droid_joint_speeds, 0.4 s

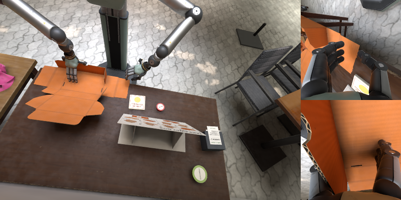R joints 80 31 -108 105 -68 -18 161, 457 -136 13, 6 0 -100, 100 2 6, 126, tips 0 -76 145, 23 74 146, 0 74 147, -23 74 146. L joints 66 73 -98 109 -38 11 41, 437 243 47, 11 -60 -80, -12 79 -61, 34, tips 0 27 145, 23 -25 147, 0 -25 146, -23 -25 147. Torso joints 756. Base. Camera 1052 326 883, -48 9 -87, -12 98 16

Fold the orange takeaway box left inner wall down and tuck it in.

[0.00, 0.00, 0.00, -0.01, 0.01, 0.00, -0.01, 0.07, 0.000, 0.000, 0.000, 0.000, 0.000, 0.000, 0.000, 0.000, 0.000, 0.000, 0.000, 0.000, -0.19, -0.14, -0.03, -0.15, 0.24, -0.06, 0.00, 0.73, 0.000, 0.000, 0.000, 0.000, 0.000, 0.000, 0.000, 0.000, 0.000, 0.000, 0.000, 0.000, 0.000, 0.000, 0.000, 0.000]
